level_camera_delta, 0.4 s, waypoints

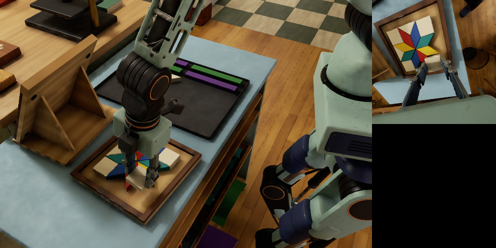R -101 605 468, -12 99 8, 82 15 -56, 44. Base. Camera 689, 0 70 72, 100 0 0

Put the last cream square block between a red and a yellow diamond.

R499511493500500501496
